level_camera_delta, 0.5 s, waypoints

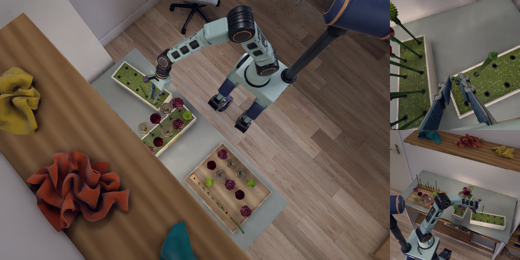R -225 1108 381, -36 87 -35, -69 0 72, 22. Base. Camera 1260, 0 98 18, 100 0 0

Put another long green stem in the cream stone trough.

R566407524500465500500 B500500500
